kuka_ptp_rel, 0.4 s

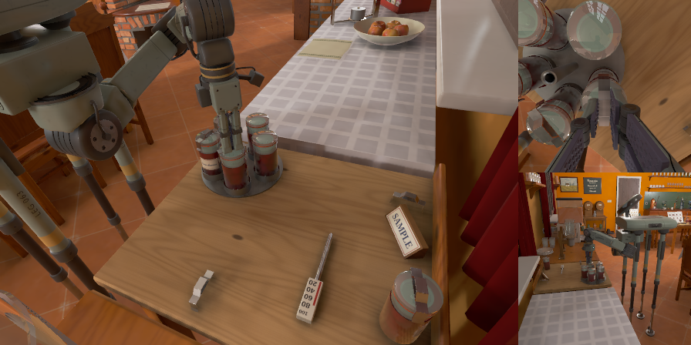R joints -92 104 59 130 -121 -102 88, 511 116 140, 1 -1 -100, 72 -70 1, 13. Torso joints 542. Base. Camera 802 -331 504, -34 67 -66, 91 40 -7

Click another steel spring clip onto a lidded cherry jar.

PTP_REL {A1 0.04, A2 0.02, A3 -0.40, A4 -0.17, A5 -0.26, A6 -0.33, A7 -0.05}
GRIP(0.5)
